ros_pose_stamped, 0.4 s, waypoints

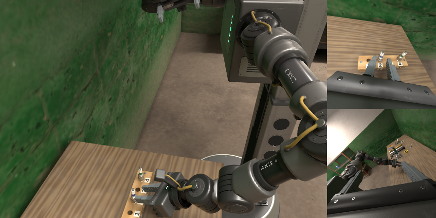R 309 115 1240, -5 98 -18, 92 -2 -39, 110. L 378 524 865, 77 -33 -55, -38 -92 2, 28. Base. Camera 282 991 1527, 7 -79 -61, -100 -8 0
right_pose: {position: {x: 0.3093, y: 0.1152, z: 1.2402}, orientation: {x: -0.629, y: -0.439, z: -0.338, w: 0.545}}
right_gripper: {position: 0.1100}
left_pose: {position: {x: 0.3782, y: 0.5242, z: 0.8649}, orientation: {x: 0.865, y: -0.167, z: 0.462, w: 0.101}}
left_gripper: {position: 0.0278}
base: {forward: 0.0000, left: 0.0000, turn_left: 0.000}

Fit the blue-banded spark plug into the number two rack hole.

right_pose: {position: {x: 0.3089, y: 0.1146, z: 1.2408}, orientation: {x: -0.629, y: -0.439, z: -0.338, w: 0.545}}
left_pose: {position: {x: 0.3499, y: 0.5361, z: 0.9271}, orientation: {x: 0.864, y: -0.167, z: 0.464, w: 0.099}}
base: {forward: 0.0010, left: 0.0000, turn_left: 0.001}
